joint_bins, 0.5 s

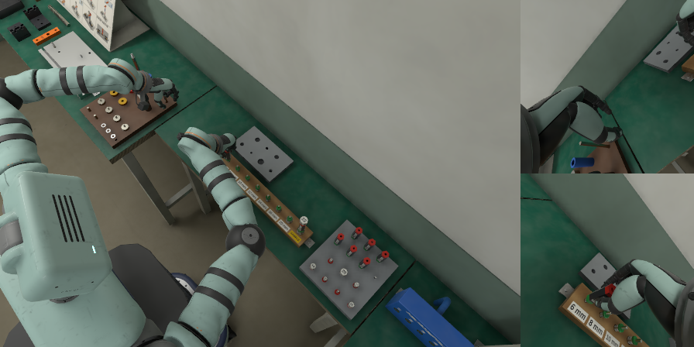R joints 92 4 -65 68 70 -104 112, 554 152 882, 1 1 -100, 100 0 1, 7, tips 11 26 104, 14 52 105, 6 38 53. L joints 51 96 -37 114 92 -67 60, 520 378 952, 0 0 -100, -100 1 0, 17, tips 13 -19 104, 13 -60 106, 5 -37 62. Torso joints 188. Base. Camera 245 -326 1836, 31 33 -89, 72 -69 0

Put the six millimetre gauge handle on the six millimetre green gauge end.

128 128 128 128 128 128 128 61 128 121 128 127 136 128 128 127 132 128 128 128 128 128 128 128 55 128 128 128 128 128 128 128 128 128 128 128 128 128
